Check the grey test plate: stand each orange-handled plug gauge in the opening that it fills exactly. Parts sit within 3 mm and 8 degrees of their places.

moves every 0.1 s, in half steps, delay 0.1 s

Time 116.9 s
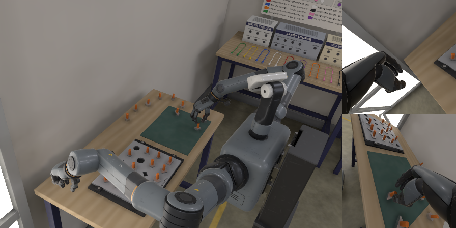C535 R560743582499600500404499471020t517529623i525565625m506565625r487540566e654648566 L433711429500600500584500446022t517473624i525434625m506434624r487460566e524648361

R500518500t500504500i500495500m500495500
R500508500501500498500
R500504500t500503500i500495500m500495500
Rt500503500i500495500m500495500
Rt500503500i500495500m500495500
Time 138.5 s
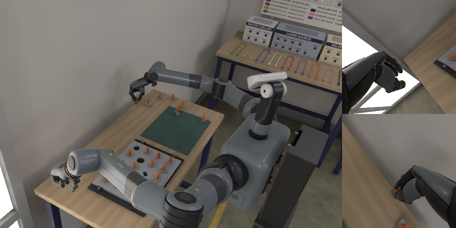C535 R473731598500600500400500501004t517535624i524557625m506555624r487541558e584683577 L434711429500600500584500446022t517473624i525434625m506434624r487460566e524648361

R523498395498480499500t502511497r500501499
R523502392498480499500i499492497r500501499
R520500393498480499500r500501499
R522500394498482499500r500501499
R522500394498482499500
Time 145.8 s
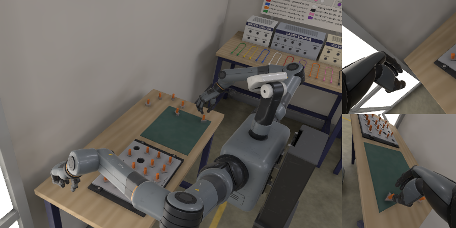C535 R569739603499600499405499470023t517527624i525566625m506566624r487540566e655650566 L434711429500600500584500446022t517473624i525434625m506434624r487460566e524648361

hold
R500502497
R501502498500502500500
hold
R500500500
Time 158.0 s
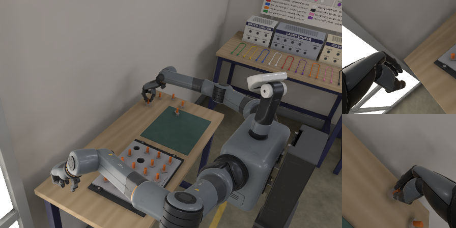C535 R486748631500600500403500523007t517533624i524557625m506556625r487540567e581689574 L433711429500600500584500446022t517473624i525434625m506434624r487460566e524648361

Rt501507498i500496498m500498498r500500499
Rt501509497i500495498r500500497
Rt501508498
R500496500t501508498m500497499r500500497
R500480500r500500497
R500456497r500500497e514478511
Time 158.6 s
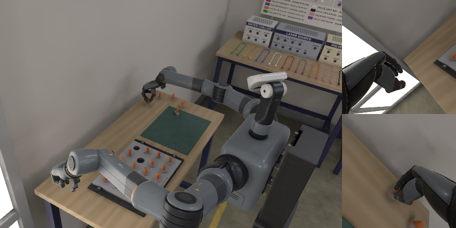C535 R486747631500600500403500523005t517535623i524556625m506556624r487540562e581689574 L433711429500600500584500446022t517473624i525434625m506434624r487460566e524648361

R500432482r500500497e534468522
R500420462500498500500t501508497m500496498r500500497e545466527
R502440434500496500500t501509497i500495498
R502466412499496502500t501510497i500494498r500501498
R502488399500496500500
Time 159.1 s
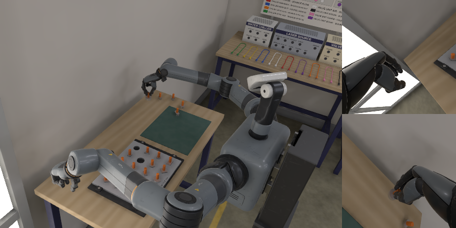C535 R486732620500600501402500521004t517535623i524556625m506556624r487540559e594682581 L434711429500600500584500446022t517473624i525434625m506434624r487460566e524648361

R502496396500494500500r500501499
R502500396
R502500396497496500500m500495498r500501499e522496505
R502500396498496499500e510494503
R501498398500496500500e509496502
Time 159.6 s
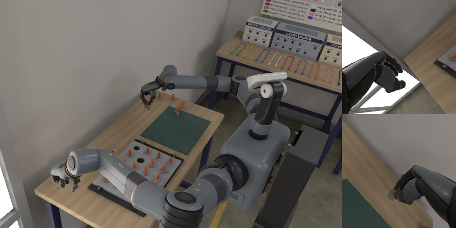C535 R487731592500600500401500517004t517536623i524556625m506556624r487542557e602681583 L433711429500600500584500446022t517473624i525434625m506434624r487460566e524648361

R501500395500496500500
R502500396498496499500
R502500396498494499500
R502500396
R502500396500496500500
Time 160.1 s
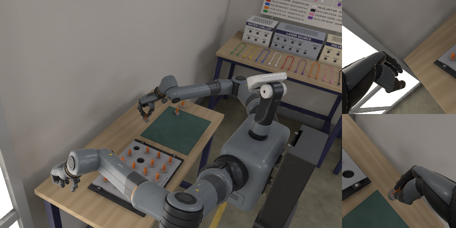C535 R488731563500600500401500513004t517536623i524556625m506556624r486542557e600683582 L433711429500600500584500446022t517473624i525434625m506434624r487460566e524648361

R502500396499496502500
R502500396499496502500
R502500396500496500500e462510487
R501498395500496500500e454506483
R502500396500494500500
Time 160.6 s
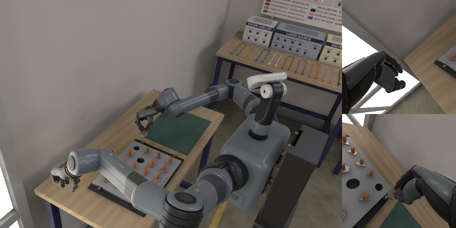C535 R489731531499600500400499509004t517536623i524556625m506556624r486542557e591687579 L433711429500600500584500446022t517473624i525434625m506434624r487460566e524648361

R502506396
R501514403500496500500
R502532427
R503544456500498500500
R501538480
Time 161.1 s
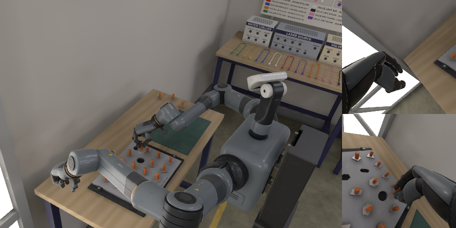C535 R490736510500600500400500506004t517536623i524556625m506556624r486542557e580693573 L433711429500600500584500446022t517473624i525434625m506434624r487460566e524648361

R501526496
R502514501
R502506501
R500502500
hold
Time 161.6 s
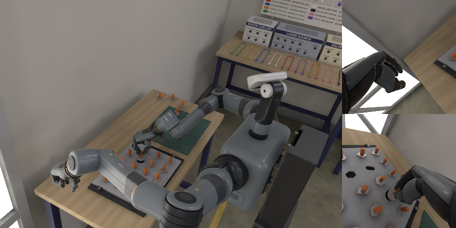C535 R490741509499600500400499506004t517536623i524556625m506556624r486542557e580695572 L433711429500600500584500446022t517473624i525434625m506434624r487460566e524648361

hold
hold
R501502498
R503506497500500503500
R503508497501500506500
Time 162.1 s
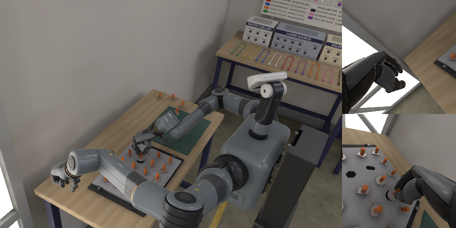C535 R490742508498600500400498506004t517536623i524556625m506556624r486542557e580696572 L433711429500600500584500446022t517473624i525434625m506434624r487460566e524648361

R501508498e503500503
R500510500
R500510500
R501512498
R500510500
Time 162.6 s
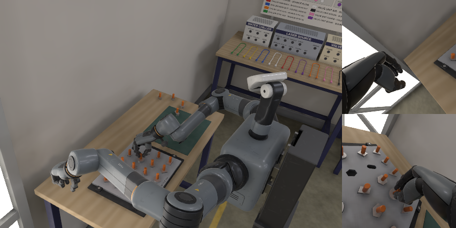C535 R490745508497600500400497506004t517535623i524556625m506556624r486542557e581697572 L433711429500600500584500446022t517473624i525434625m506434624r487460566e524648361

R500504500
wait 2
Rt501506498i500497499m500497498
R500498500t500501500i500499500m500499500
Rt500499500i500501500m500501500
R500496500t500499500i500501500m500501500
Rt500498500i500502500m500502500
R502492501t500498500i500503500m500503500
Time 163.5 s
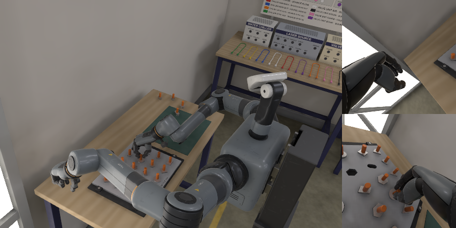C535 R490745508497600500400497506008t516533623i524557625m506558625r486542557e581697572 L433711429500600500584500446022t517473624i525434625m506434624r487460566e524648361

R502476501t500493500i501509500m500508500r500499502
R502460507t500495500r500499505
R516464541r500498506
R529476575r500499506
R538488596r500499505e582470541
